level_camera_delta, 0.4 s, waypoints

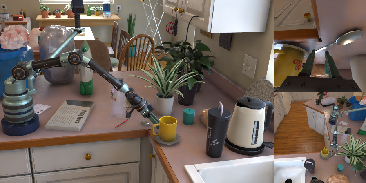R 132 728 1319, 66 75 1, -2 0 100, 33. Camera 743, 1 38 92, 100 -2 0

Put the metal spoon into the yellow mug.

R499498540500493499500
